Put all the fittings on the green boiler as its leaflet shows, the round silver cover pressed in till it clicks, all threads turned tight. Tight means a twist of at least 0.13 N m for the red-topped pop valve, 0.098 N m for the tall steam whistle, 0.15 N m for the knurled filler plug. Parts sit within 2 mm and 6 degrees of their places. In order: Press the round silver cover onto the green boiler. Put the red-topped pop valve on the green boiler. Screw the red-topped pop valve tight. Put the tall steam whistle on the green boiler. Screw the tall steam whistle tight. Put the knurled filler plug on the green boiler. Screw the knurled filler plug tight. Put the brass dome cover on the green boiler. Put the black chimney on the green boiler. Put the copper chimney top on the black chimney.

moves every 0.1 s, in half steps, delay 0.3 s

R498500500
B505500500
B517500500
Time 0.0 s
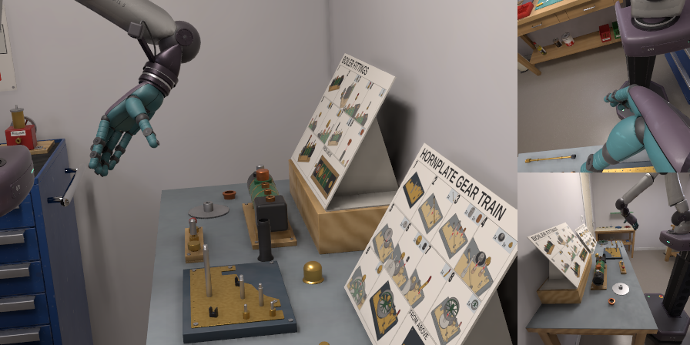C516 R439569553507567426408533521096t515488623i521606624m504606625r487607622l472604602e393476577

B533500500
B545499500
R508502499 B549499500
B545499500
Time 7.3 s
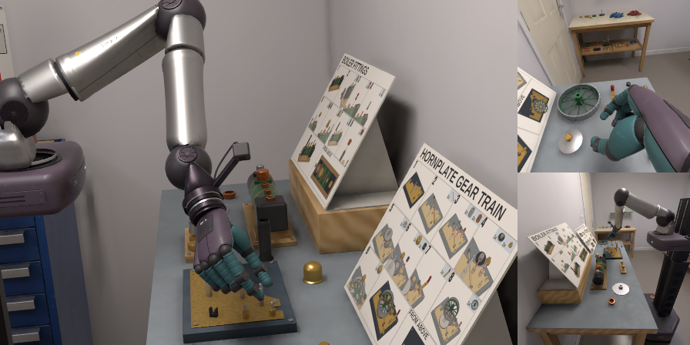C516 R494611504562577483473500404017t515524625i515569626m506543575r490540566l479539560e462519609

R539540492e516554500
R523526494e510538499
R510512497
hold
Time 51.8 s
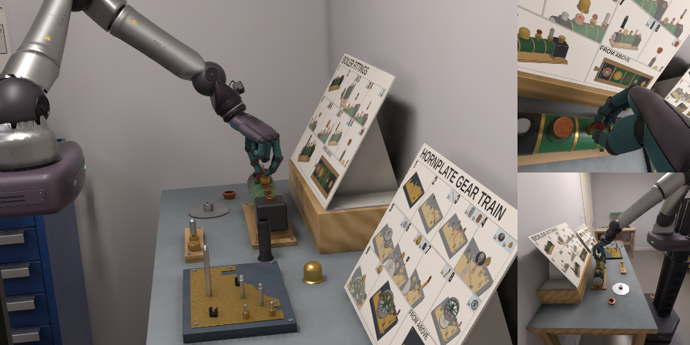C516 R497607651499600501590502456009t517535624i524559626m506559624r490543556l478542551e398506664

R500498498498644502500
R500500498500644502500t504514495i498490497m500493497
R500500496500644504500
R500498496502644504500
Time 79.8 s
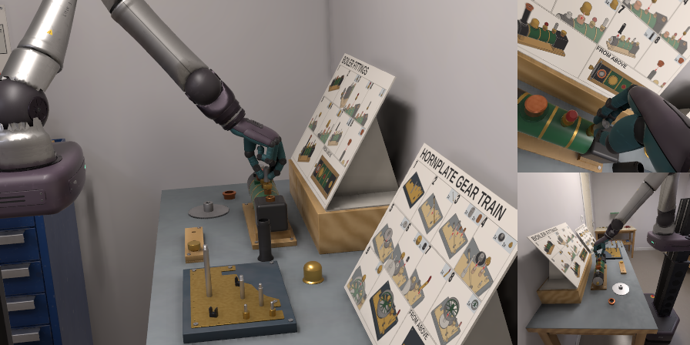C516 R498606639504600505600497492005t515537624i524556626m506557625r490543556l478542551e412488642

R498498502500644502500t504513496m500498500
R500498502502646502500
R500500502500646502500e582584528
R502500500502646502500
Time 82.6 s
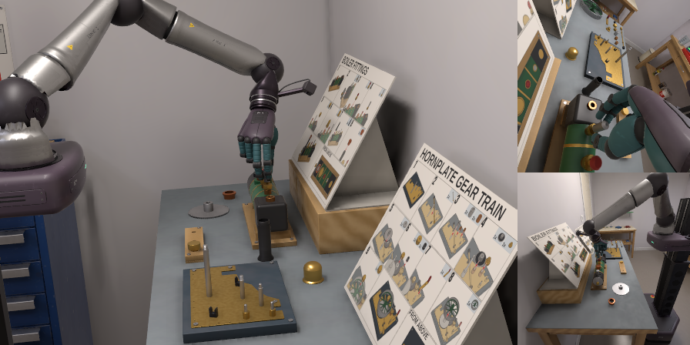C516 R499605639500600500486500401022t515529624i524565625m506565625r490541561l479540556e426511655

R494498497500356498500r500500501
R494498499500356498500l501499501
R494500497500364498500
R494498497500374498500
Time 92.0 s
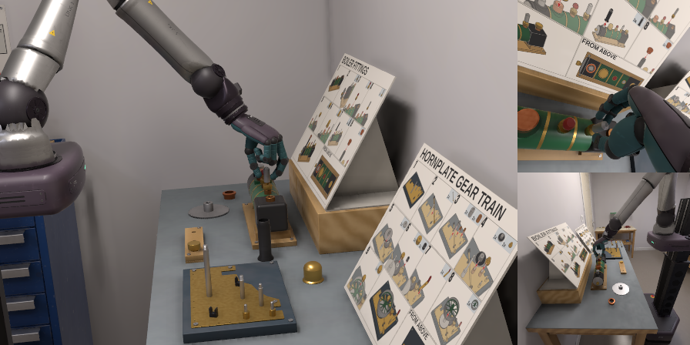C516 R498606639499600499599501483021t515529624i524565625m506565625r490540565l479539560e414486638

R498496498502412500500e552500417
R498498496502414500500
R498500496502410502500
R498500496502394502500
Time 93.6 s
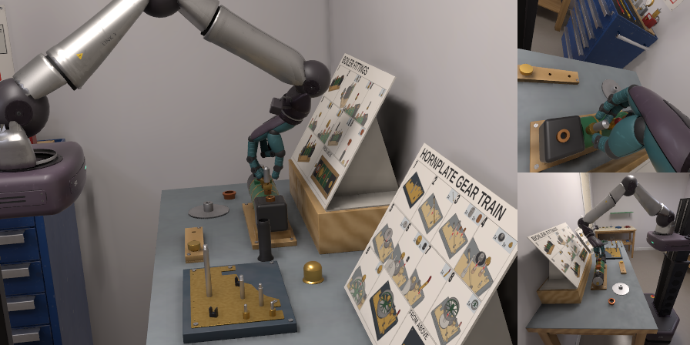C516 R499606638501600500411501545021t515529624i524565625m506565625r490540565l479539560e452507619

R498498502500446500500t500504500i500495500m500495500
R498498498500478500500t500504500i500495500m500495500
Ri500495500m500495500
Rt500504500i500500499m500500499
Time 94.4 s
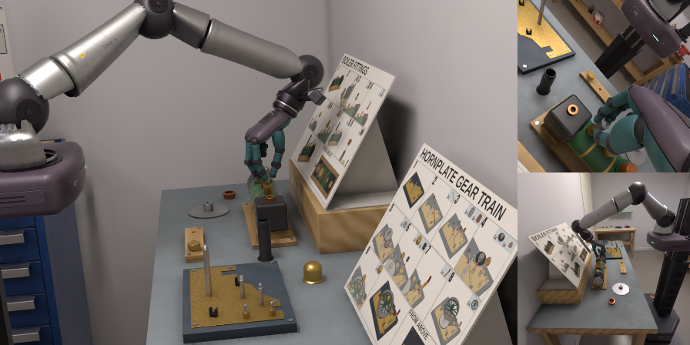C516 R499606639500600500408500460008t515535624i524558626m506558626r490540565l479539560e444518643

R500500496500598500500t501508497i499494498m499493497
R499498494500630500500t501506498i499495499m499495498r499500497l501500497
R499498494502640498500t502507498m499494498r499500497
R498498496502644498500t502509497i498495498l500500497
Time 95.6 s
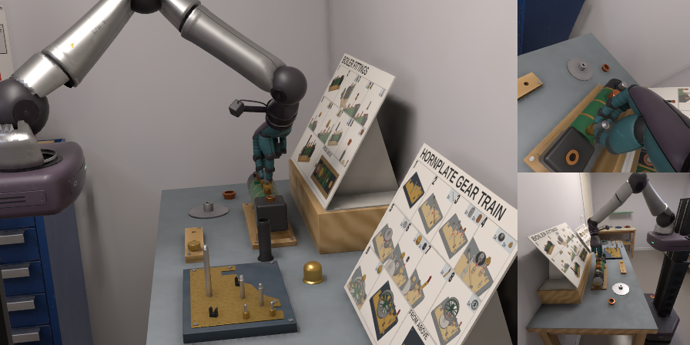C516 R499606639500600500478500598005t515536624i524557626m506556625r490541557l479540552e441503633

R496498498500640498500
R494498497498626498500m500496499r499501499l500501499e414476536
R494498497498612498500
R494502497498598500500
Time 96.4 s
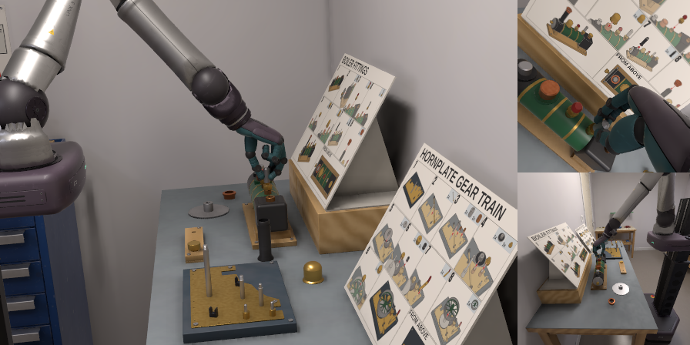C516 R498606639499600501598501520005t515537624i524557626m506557626r489543556l478542550e415488641

R498498500500544500500t501508497m500496498
R498498500500544500500t501506498i499495498m500497499
R500498500500566500500
R500498500500600500500
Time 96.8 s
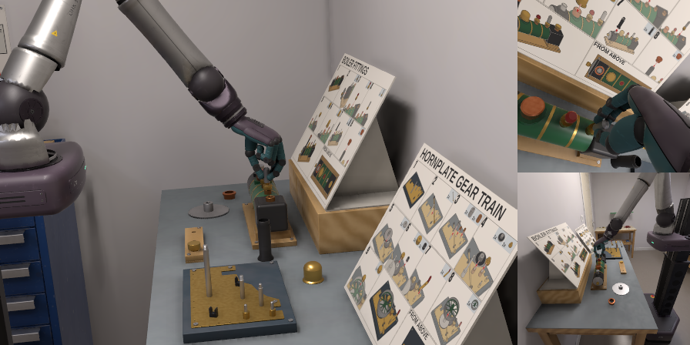C516 R498606639500600500599500487005t515537624i524557626m506556625r489543555l478542550e420483628

R500498500500628500500t502507498
R498498502500640502500t502509497m500497498
R500498502500642502500t503511497m500496498
R500498502500644502500t503512496i499495498
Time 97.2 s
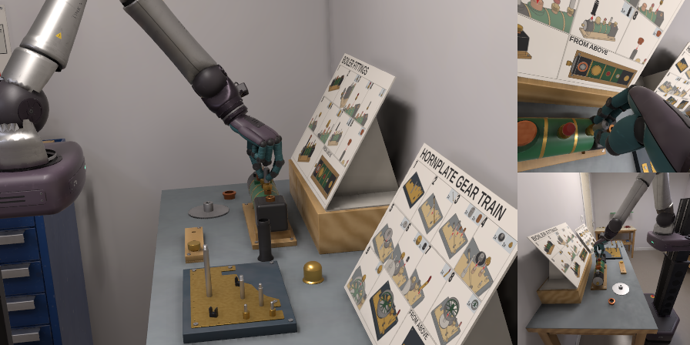C516 R499606639501600500587499450006t514535624i524556625m506556626r489543555l478542550e422485629

R500498500500644500500t503511497m500495498
R502498498500644500500i498494498
R502498498500644500500
R502498496502642500500
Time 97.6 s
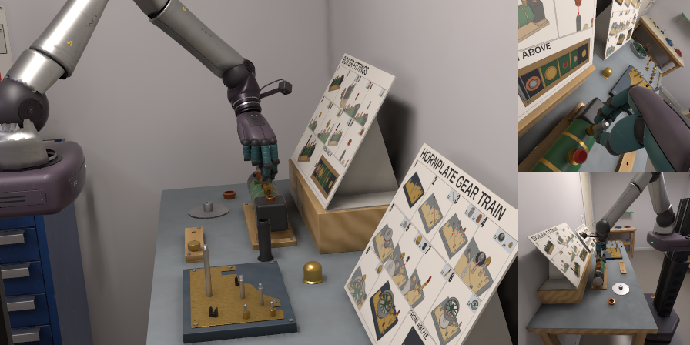C516 R499606639500600500520500402005t514536624i524556625m506557626r489543555l478542550e430496637

R502498496502624500500
R502498496502598500500
R500500496500576502500t503509497e527532491
R498500496500566502500e503540530
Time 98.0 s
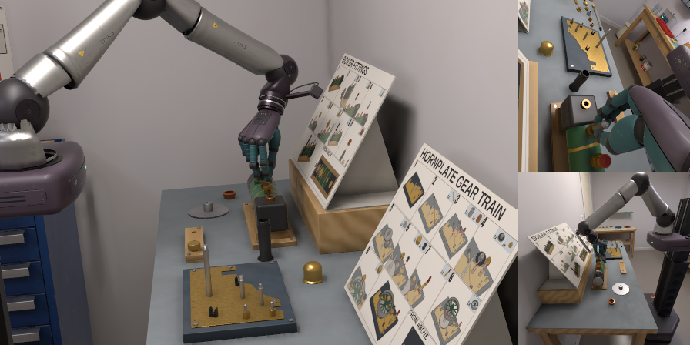C516 R499606639500600499439500421005t515537624i524557626m507557626r489543555l478542550e443509638

R500500496500558500500i499494498e484552561
R500498498500538498500t503510497i499494498e483542555
Rt503511497
hold
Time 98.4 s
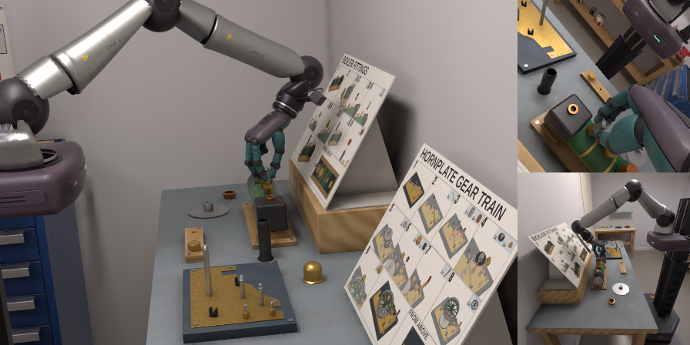C516 R499606639499600499407499463005t515536624i524557625m507556626r489543555l478542550e448515636

Rt502507498i499495498m499497498
hold
Rt501505499i499496499m500497499
R498498498500502500500t500501500i499499500m501499500
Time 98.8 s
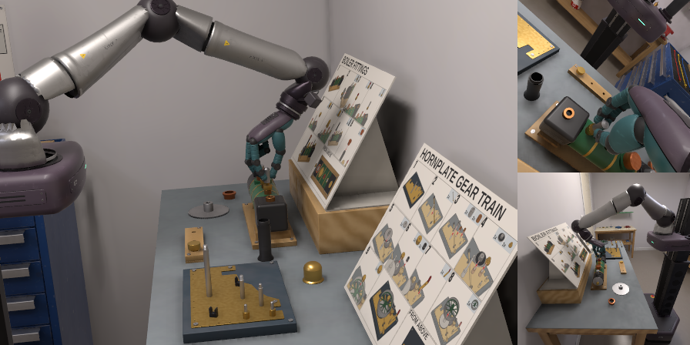C516 R499606639500600500402500479005t515537624i524557626m507557626r489543555l478542550e446520643

R498498498502492500500t500499500i500501500m501501500e497508508
R498496498502452500500t500497500i500503500m500503500e479506526
R498496500500406498500t500495500i500506500m500506500
R496496500500374498500t500493500i500507499m500508499r500499502l500499501
R496496500498364500500t500496500i499505499r500498506l501498505
R496496500498362500500i499502500m500502500r500499505l501499504
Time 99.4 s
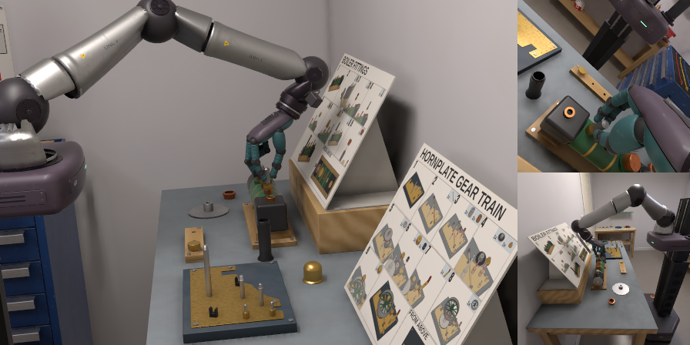C516 R499606639500600500404500472009t515535624i524559626m507559626r489543555l478542550e445520644

R496496500498362500500r501497504l501499506
R494496499498362500500r500499505
R494496497498362500500i500499500m500499500l500499504
R494498497498362500500r500501503l500500502
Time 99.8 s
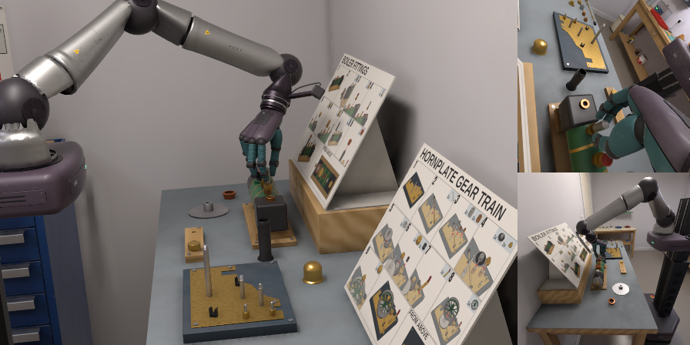C516 R499606639500600501450501413021t515529624i524566625m507566625r490541560l478540554e432515653

R494498497500362498500
R494498497500362498500r500500501
R494498497500362498500
R492500497500362500500
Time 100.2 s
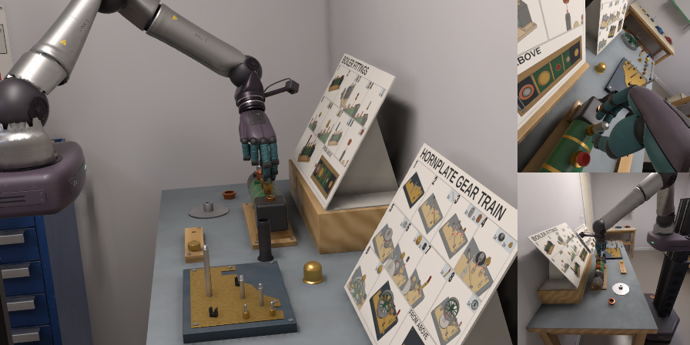C516 R499606639499600500529500404021t515529624i523565625m507565625r490540565l478539559e417502654

R492500497500364500500
R494498495502376498500
R496496496502386498500e567458372
R498494496504396498500e568472376
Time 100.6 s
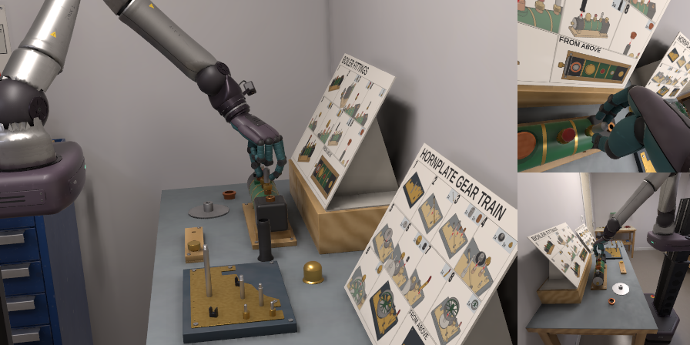C516 R499606639499600499590500456020t515529624i523565625m507565625r490540566l478539559e412490645

R498496498502400500500
R496496498502402500500e556500423
R498498498502396500500
R496498498502384502500e553530487
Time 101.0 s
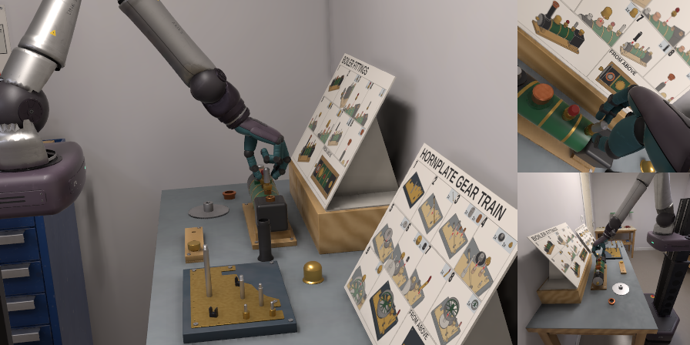C516 R499606639500600499597500525020t515529624i523565625m507565625r490540566l478539559e421483625

R497500494502372502500
R497500492500366504500
R499500492500364502500
R499500494500362502500
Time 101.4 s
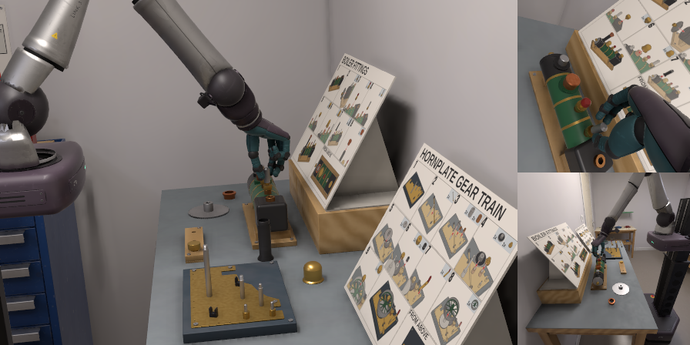C516 R499605639501600499564500577020t515529624i523565625m507565625r490540566l478539559e430484615

R499500494500362502500
R499500494500362502500
R500500496500364502500
R500498498500364502500
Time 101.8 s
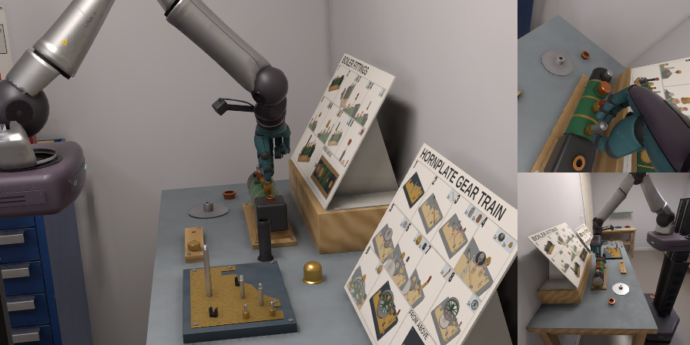C516 R499606639501600500489501599020t515529624i523565625m507565625r490540566l478539559e442493614

R500498500500362502500e524572561
R500498500498362502500e501570593
R498500502498362502500e474566620
R498502504498362502500e449560634
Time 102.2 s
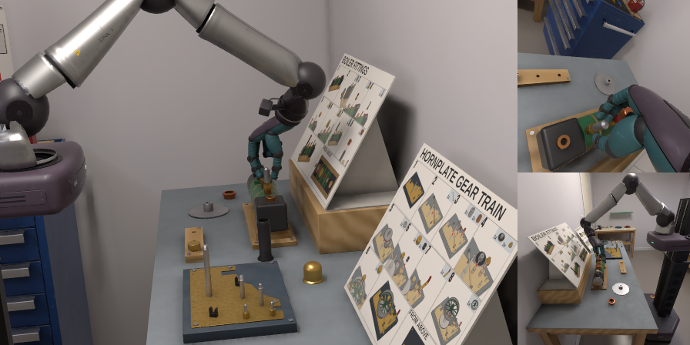C516 R499606639501600500420501560020t515529624i523565625m507565625r490540566l478539559e451505618

R496502504498384502500t500504500i500495500m500495500e443548617
R496498502498424500500e456532580
R498498498498464500500t500504500i500495500m500494500
Rt500504500i500494500m500494500
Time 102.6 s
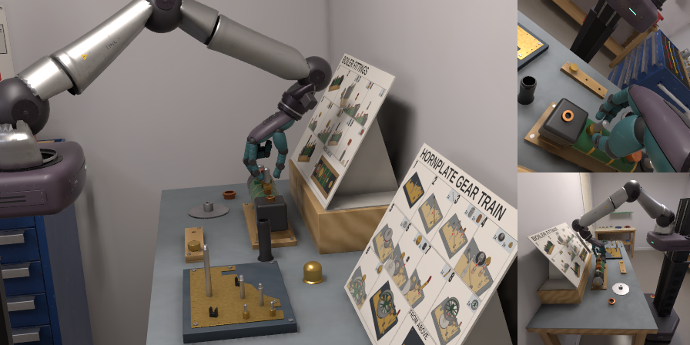C516 R499606639500600501402500482020t515529624i523565625m507565625r490540566l478539559e448515636

Rt500504500i500499500m500494500
Rt500504500m500500499
Rt500501500i500497499m500497499
Rt501504498i499493498m499495497r500500499
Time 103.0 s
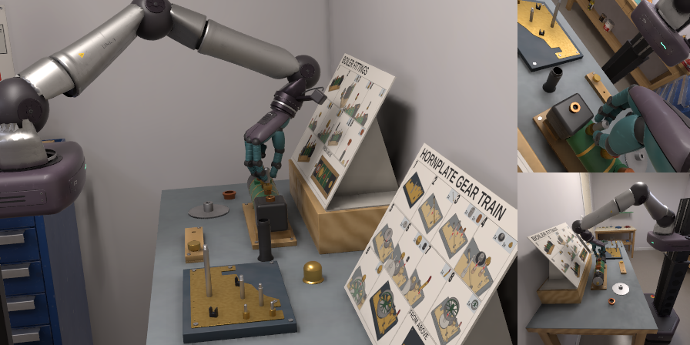C516 R499606639500600500413500450010t515534624i524559626m507559626r490540566l478539559e442519646

Rt501508497i499491498m499492497r500500497l501500497
Rt501511496m499491496
Rm500492497r500500497
Rr500500497l501501498e508490485
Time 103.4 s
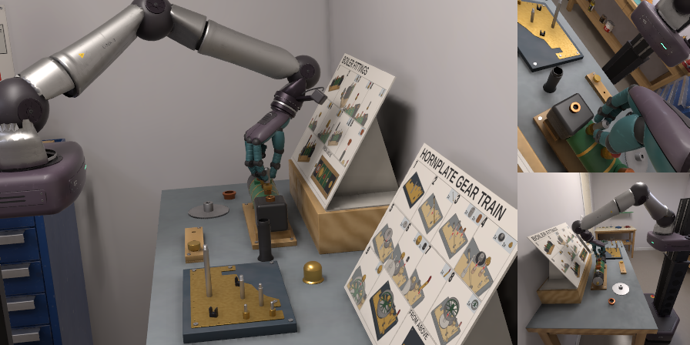C516 R499606639500600500413499450007t515536624i524558626m507558626r490540566l478539559e442519646

Rl501501498e512484475
R500498498502528498500r500500497l500500498
R500498496500572498500l500500498
R500498496500612500500r500501497l500500498
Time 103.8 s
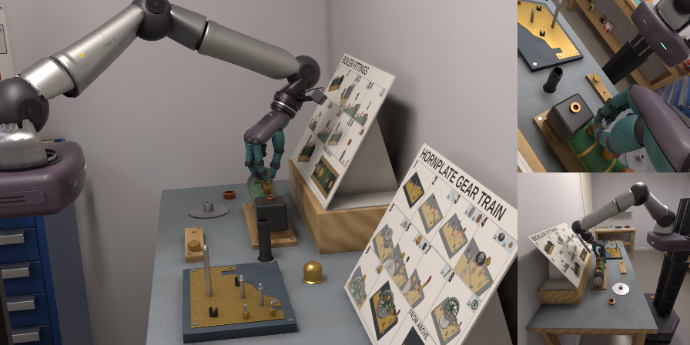C516 R499606639500600499413499450005t515537624i524556626m507557626r490540562l479540556e443519646

R500498496500632500500e534486443
R499498494502640500500r500501498l500501498
R499498494502640500500
R498498496502640500500
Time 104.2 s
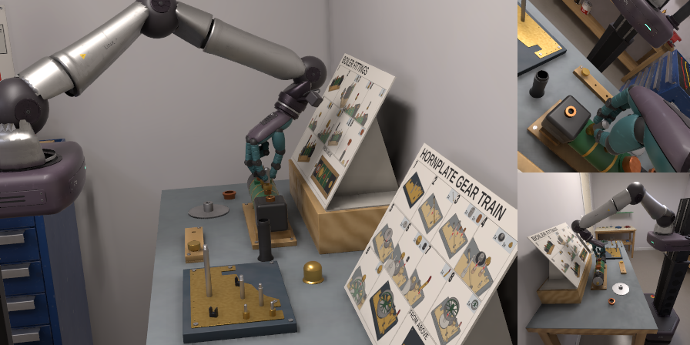C516 R499606639500600499402500481005t515537624i524556626m507557626r490540559l479540553e447517640

R498498496502640500500t502510497r500501499l500501499
R496498496500642498500
R496498496500640498500
R496498496500638500500i498494497r499502499
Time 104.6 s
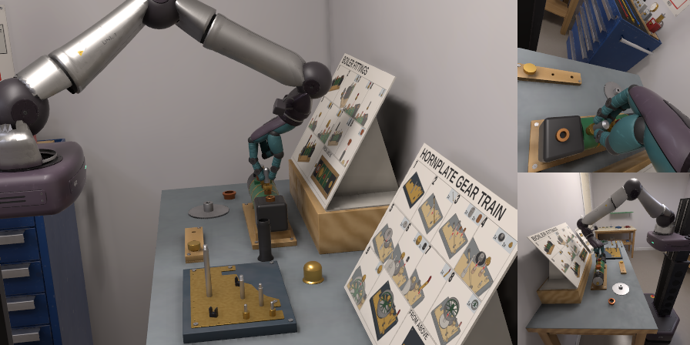C516 R499606639500600500419500559005t515537624i524556626m507557626r490541557l478541552e448511631

R496498496502638500500
R496498498500638498500
R496496498500638498500
R494496497500638498500
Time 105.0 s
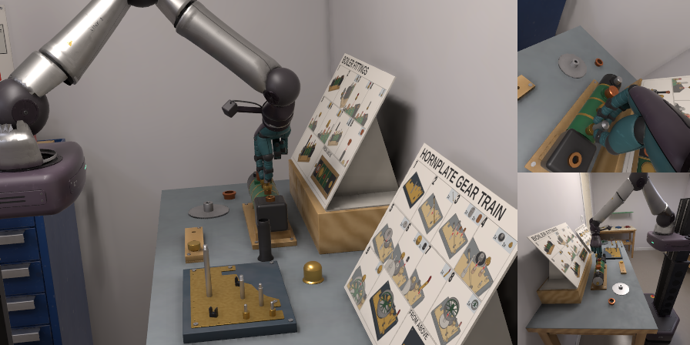C516 R499606639500600500490500599005t515536624i524556626m507556626r490542556l478542551e440499630

R496498498500636500500e414468534
R494498499500630500500
R496498500498620500500
R498498500498614498500
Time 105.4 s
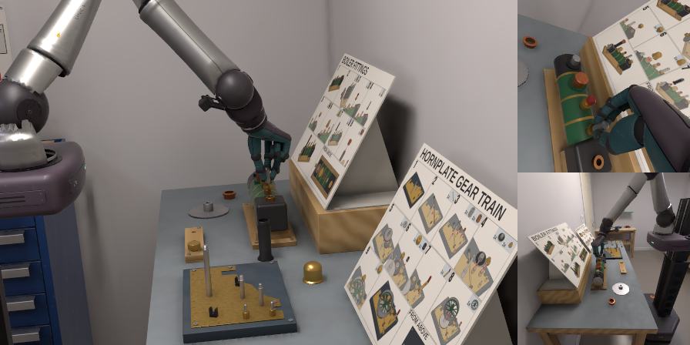C516 R499606639500600500567500575005t515536624i524556625m507556625r490543556l478542551e426490633

R500496500498616498500e509482467
R500496500498626498500
R500498502500634500500m499495497
R498498502500636502500
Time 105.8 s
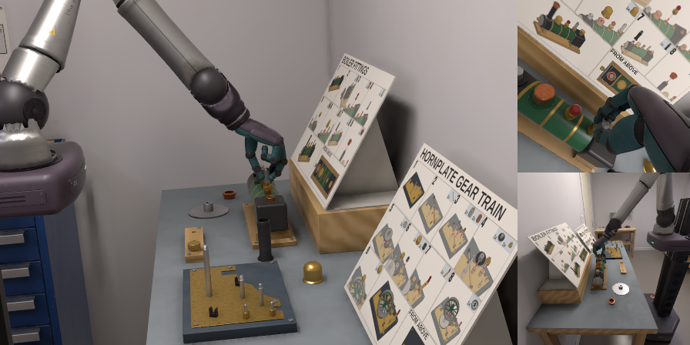C516 R498607639500600501600500509005t515536624i524556625m507557626r490543556l478542551e417485635

R498498504500636502500t501512496i499495499m500496498
R500498502500636502500
R500498502500636502500e565574534
R502500502500636502500
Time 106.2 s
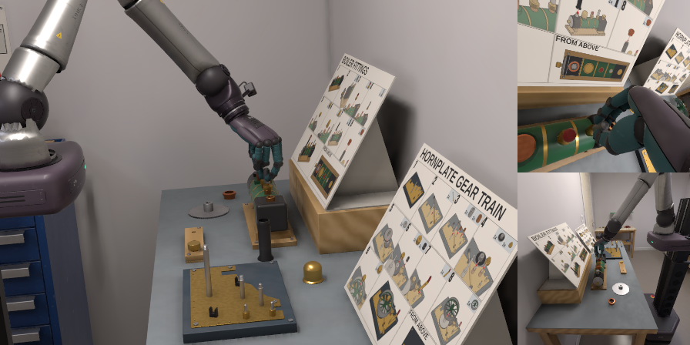C516 R499606639501600500577500436005t515535624i524556625m506555625r490543556l478542551e420488635

R502500500500636502500
R504500500500636500500
R504500498502636500500
R504498498502630500500
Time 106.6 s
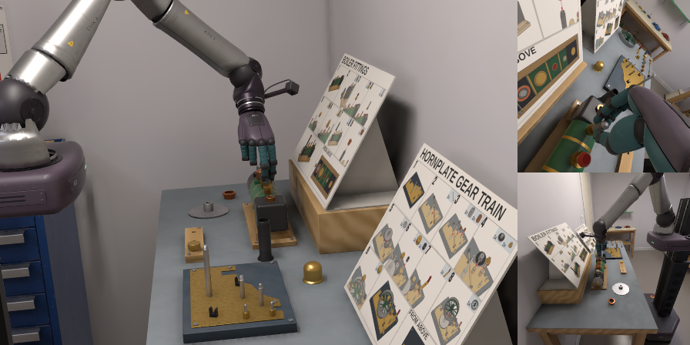C516 R498606639501600500506500400005t515536624i525556626m507556625r490543556l478542551e430499641

R502498498502592500500
hold
Rt505511497i498495498m499492497
Rt505509497
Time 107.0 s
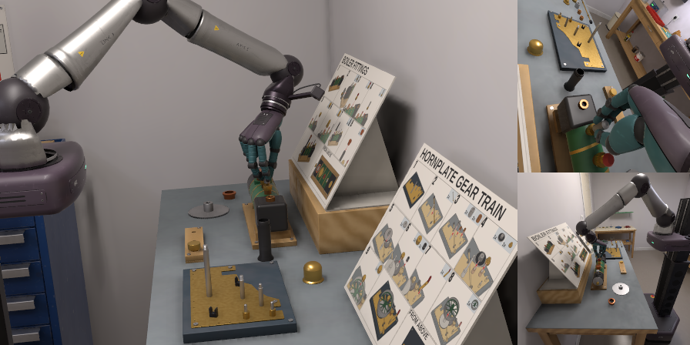C516 R499606639500600499431500428005t513536624i525555626m507557626r490543556l478542551e443511640

Rt505510497
R498498498500500500500t504508498i498496498m500494497
Rt501503499i500498499m500498499
R498498498500502500500t500499500i500501500m500501500
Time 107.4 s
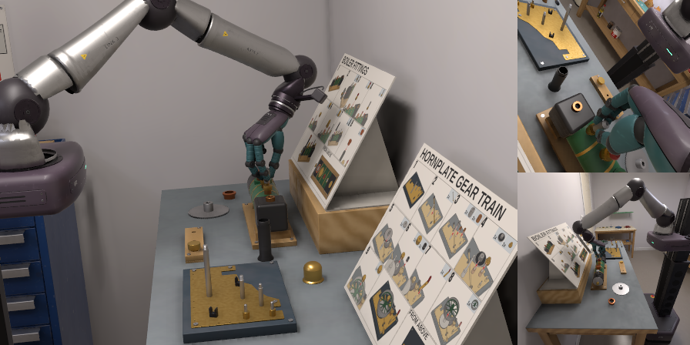C516 R499606639500600500418500443004t512537623i524555625m506558626r490543556l478542551e445513638

R498500498502500500500t500497500i500503500m500503500
R498500498502488500500t500495500i500505500m500505500
R498500498500450500500t502490500i500511499m500510499r500498504l500498504
R498498498500408500500t502493500i499510499m500507499l500499503e458468522
R496498500500376498500i499505500m500503499r500498507l501498506
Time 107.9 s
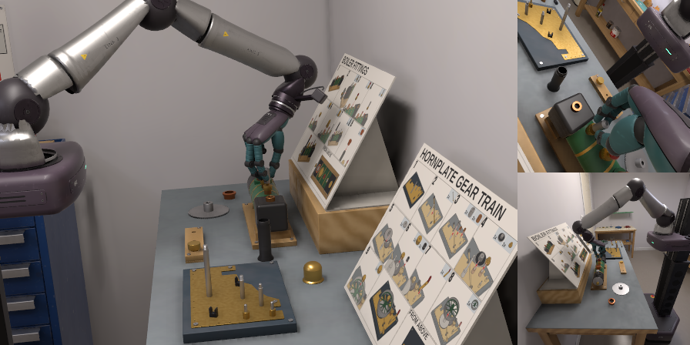C516 R499606639500600500417500444009t512535624i525559626m507560626r490543556l478542551e446513638

R496496498500362498500t501499501r500499504l501500503
R496496498500358498500r500500504l500500503
R496496498498356500500i500499500r500500502l500500502
R496496498498356500500t501500500r500500502e432424475
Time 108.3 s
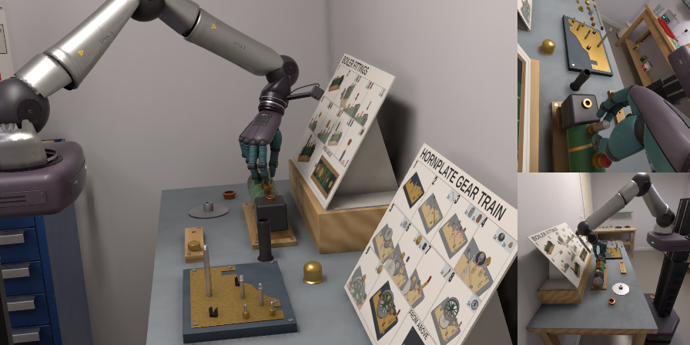C516 R499607639500600501457500410025t514527624i524568625m507568625r490541562l478540556e440508641

R496498498498356500500r500500502
R496498498500356498500l501500501
R496502498500358498500r500499501
R494508497500370498500
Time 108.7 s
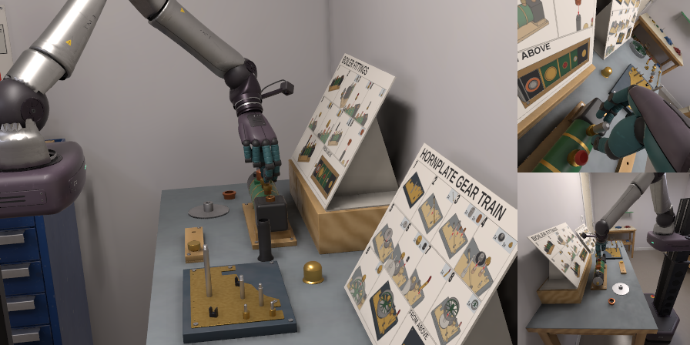C516 R499606639500600500540500408025t515527625i524567625m507567625r490541565l478540558e427496640

R494516499500384500500l500499501
R492524499502392502500e477524550
R492526497502390502500e492542564
R492524495500388500500t500504500i500497500m500497500e517548552
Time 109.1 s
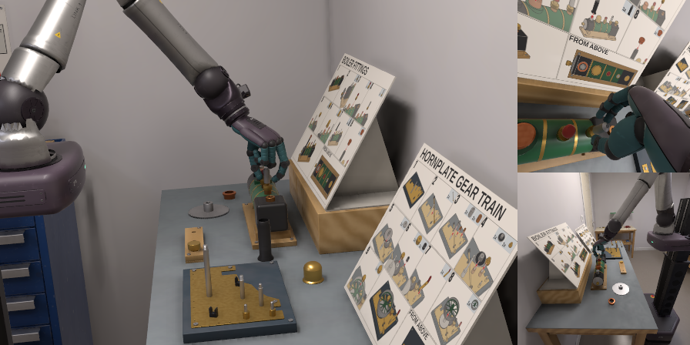C516 R499607639500600499594499466025t515527624i524567625m507567625r490540566l479540559e419486634

R498514496502410498500t500505500i500496500m500496500e530536523
R501506494502444498500t500505500i500496500m500496500e528520505
Rt500505500i500496500m500496500
Rt499500500i500496500m500496500
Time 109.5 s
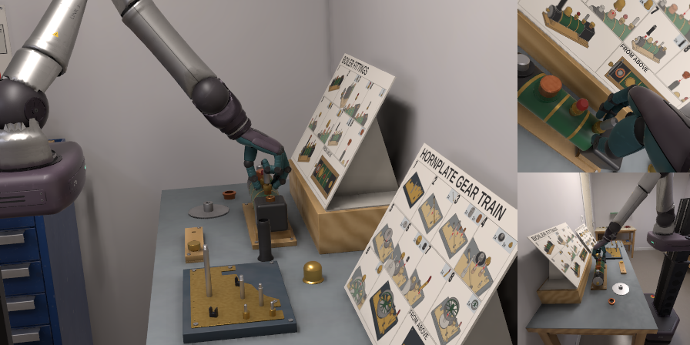C516 R498612639499600499596501530022t515529624i524565625m507566625r490540566l478539560e418491642

R498498498500498498500t500499500i500495500m500498500
Rt501511496i499496498m499496498r500501499l501500499
Rt503526490i498491496m499490495r500500497l501500497
Rt504533485i497487494m499486493
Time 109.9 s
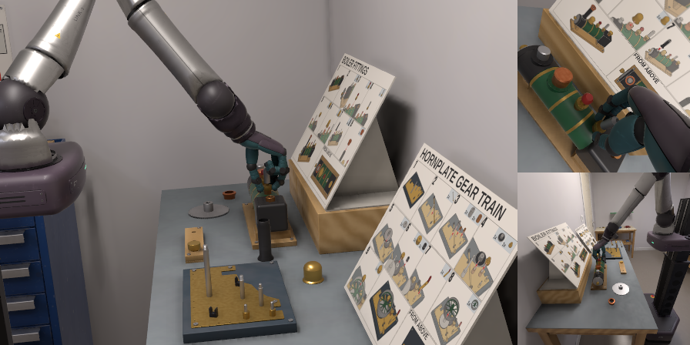C516 R498613639500600500589500545015t515531625i524561626m507562625r490540566l478539560e422494642

Rt503530487m500487494r500500497l501500497
R500498498502508500500t504532485i497485494m500486493r500500497l501501497
R500498498502520500500i497484494m499485493r500500497
R500498500500538500500t504533484r500500497l500500498
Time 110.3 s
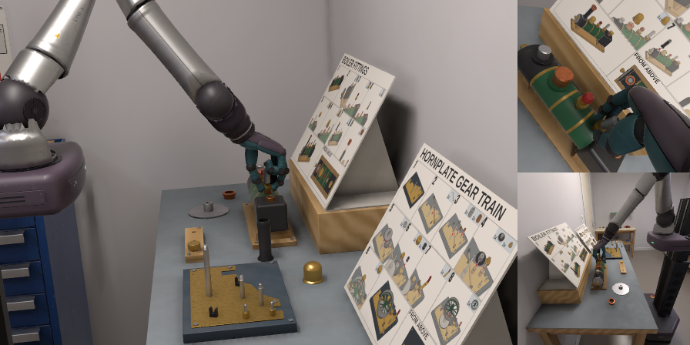C516 R498613639500600500589500545010t515535624i524561625m506560624r490540563l479539557e422494643

R500498500500556500500r500501497l500500498
R500498498500568500500
R500498496500574500500
R500498496500578500500t508533484r500501498l500501498
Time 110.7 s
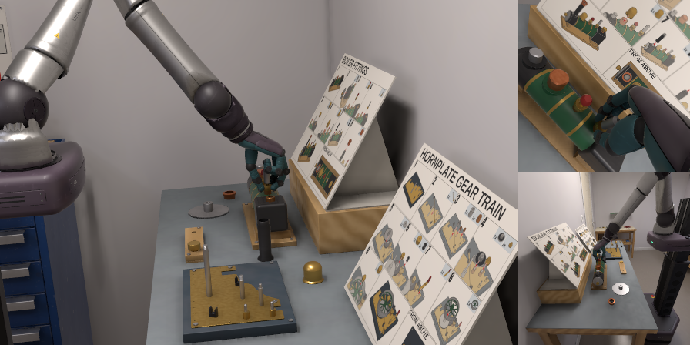C516 R498613639500600500594500533010t514535624i523559625m505560624r490540560l479539554e420493643

R498496496500578500500
R498498496498574500500
R498498496498568500500t512533484i498487495m501485492r500501499l500501499
R498498496498556500500e512506499
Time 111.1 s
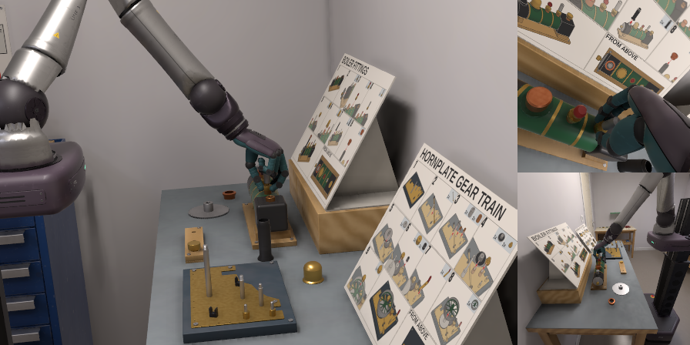C516 R498613640500600500600500490009t510535623i523558624m505560625r490541557l479540552e417491643

R498496496500546500500
R498496496500540500500t515532485m499484492r499501499
R498496496500536500500
R498498496500526500500t517532484i496488494
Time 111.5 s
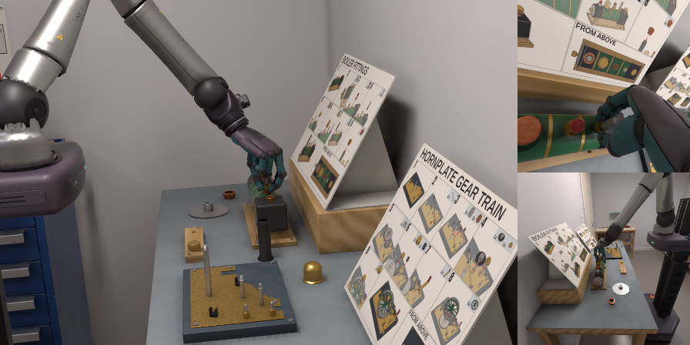C516 R498613639500600500589500454008t508536623i525557624m507561625r490542556l478541551e418491642

R498498496500516500500
Rt518532484i496487494m498483491
hold
Rt519533483
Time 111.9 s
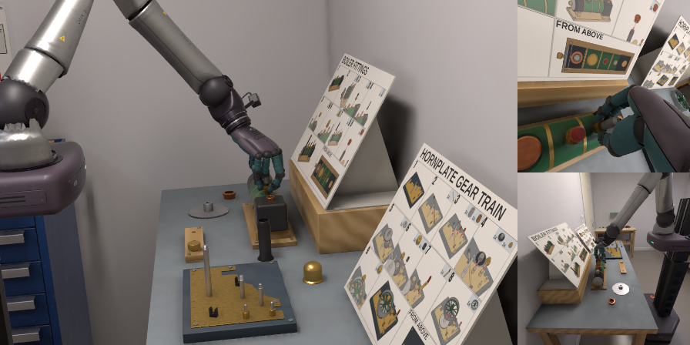C516 R498613639500600500579500439008t508536623i525557624m508561625r490543556l478541551e420493643

hold
R498496498500510500500
R498496498500522500500t520533483i496486494
R498496498500530500500
R498496498500530500500t521533483m497482491
R500498502502522500500t520534482i496483492m497485492
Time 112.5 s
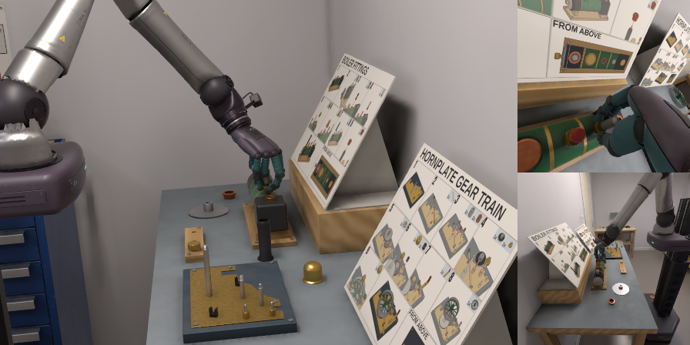C516 R498613639500600500577500436008t509536623i525558624m508561624r490543556l478541551e420493643

Ri496481491m498490494
Rm500492496
Rt518532483i495478490m501501501
hold
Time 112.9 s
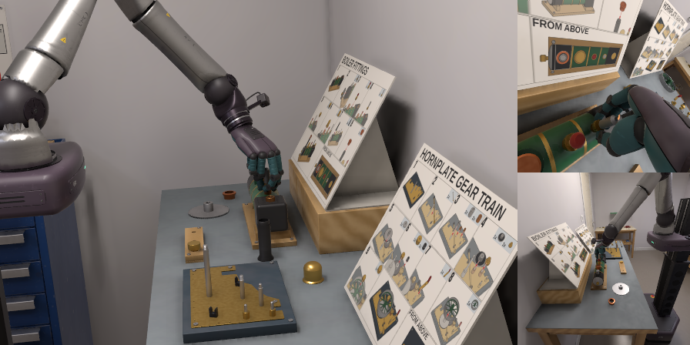C516 R498613639500600499566499425006t511536623i525561625m505555622r490543556l478541551e421495644

Rt514528487i494480492
Rt507512496i498491497m499500500
Rt500499500i501500500
Rt500497500i502502500m500503500
